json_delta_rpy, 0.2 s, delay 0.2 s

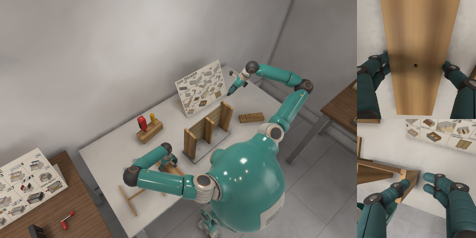R 421 -326 338, 28 23 -93, 33 -94 -13, 24, tips 0 -21 146, 12 20 146, -12 20 146. L 388 209 17, 0 0 -100, -4 100 0, 88, tips 0 53 146, 12 -52 147, -12 -52 147. Base. Camera -181 536 1403, 48 -36 -80, -61 -79 -2

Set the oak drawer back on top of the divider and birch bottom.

{"left": {"position": {"x": 0.0, "y": 0.0, "z": 9.5}, "grip": 0.58}}
